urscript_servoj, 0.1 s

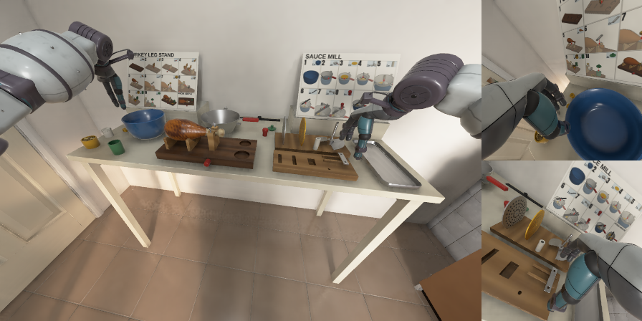R joints 137 71 -92 112 67 -74 55, 756 -394 102, 0 0 -100, 98 -19 0, 102, tips 22 -4 153, 34 119 155, 9 119 154. L joints 127 41 -67 51 47 -85 49, 1002 541 170, 0 -1 -100, -71 -71 0, 38, tips 21 -29 153, 34 -87 154, 9 -87 154. Torso joints 280. Base. Head 0 36. Camera 265 -1 393, 80 0 -59, 0 -100 0
servoj([2.3926, 1.2442, -1.6066, 1.9538, 1.1651, -1.2833, 0.9568]) # right
rq_move(36) # right
set_thumb([0.022, -0.004, 0.153]) # right
set_index([0.034, 0.119, 0.155]) # right
set_middle([0.009, 0.119, 0.154]) # right
servoj([2.2244, 0.7098, -1.1720, 0.8839, 0.8159, -1.4823, 0.8629]) # left
rq_move(175) # left
set_thumb([0.021, -0.029, 0.153]) # left
set_index([0.034, -0.087, 0.154]) # left
set_middle([0.009, -0.087, 0.154]) # left
set_torso([0.280])
set_base([0.000, 0.000, 0.0000])
set_head([-0.0005, 0.6369])

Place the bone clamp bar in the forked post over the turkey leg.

servoj([2.3864, 1.2443, -1.6078, 1.9554, 1.1578, -1.2802, 0.9615]) # right
servoj([2.2243, 0.7108, -1.1721, 0.8868, 0.8156, -1.4838, 0.8642]) # left
set_thumb([0.022, -0.029, 0.153]) # left
set_base([0.000, 0.000, 0.0002])
set_head([0.0006, 0.6370])
